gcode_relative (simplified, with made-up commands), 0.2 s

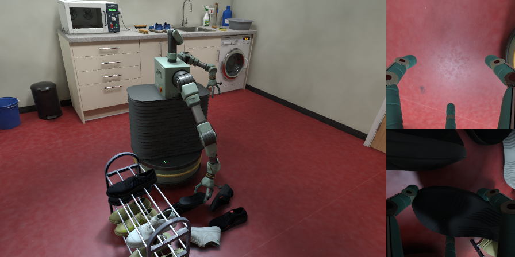R 115 -468 96, -35 -20 -91, -90 -20 39, 102, tips 0 -67 147, 49 30 147, -46 26 147. L 552 373 498, 6 -12 -99, -46 -89 8, 126, tips 0 71 147, 61 -35 147, -61 -35 147. Base. Camera -483 -1585 1336, 35 80 -48, 93 -37 6

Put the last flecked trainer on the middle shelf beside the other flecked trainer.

T1 G91 G1 X10.1 Y6.0 Z34.3 A0.8 B-1.8 C-0.3 S87.7
T2 G91 G1 X-4.1 Y-15.2 Z-0.7 A-2.5 B2.0 C7.5 S126.3
